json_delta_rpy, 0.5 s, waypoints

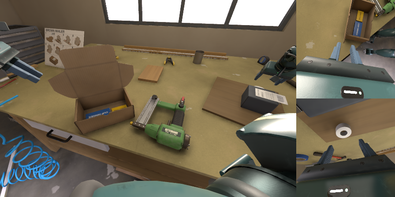R 312 -867 96, 28 -46 -84, 87 49 2, 80. L 616 173 218, -2 -55 -84, -100 4 -1, 30. Base. Head -26 40. Camera 106 -37 423, 69 -33 -64, -43 -90 0

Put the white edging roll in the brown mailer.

{"right": {"position": {"x": 5.9, "y": -13.5, "z": -55.7}, "rotation": {"roll": 0.0, "pitch": 0.1, "yaw": 0.0}, "grip": 0.68}, "left": {"position": {"x": 0.1, "y": -0.3, "z": -0.1}}, "base": {"forward": 0.0, "left": -0.2, "turn_left": 0.0}, "head": {"pan": 0.1, "tilt": 0.0}}
